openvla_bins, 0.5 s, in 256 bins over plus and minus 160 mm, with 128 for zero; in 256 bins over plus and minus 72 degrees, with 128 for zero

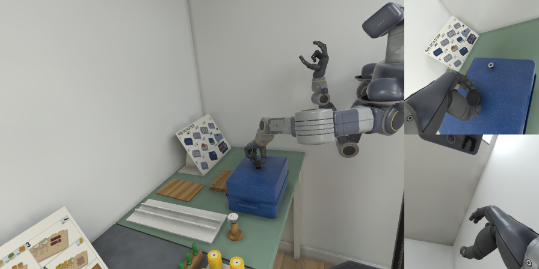R 496 -389 1108, -73 -68 -2, 64 -68 -36, 67, tips 15 6 124, 23 88 126, 6 88 125, -10 40 66, -22 39 60. L 257 129 1097, 13 94 32, 41 24 -88, 35, tips 16 -21 124, 24 -72 125, 6 -72 125, -10 -40 61, -21 -39 55. Base. Camera 694, -13 -94 -33

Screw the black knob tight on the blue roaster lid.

128 128 128 128 128 128 178 128 128 128 128 128 128 128 128 128 128 128 128 128 128 128 128 128 129 138 193 150 54 128 128 128 128 128 128 128 128 128 128 127 125 128 127 126 128 128 128
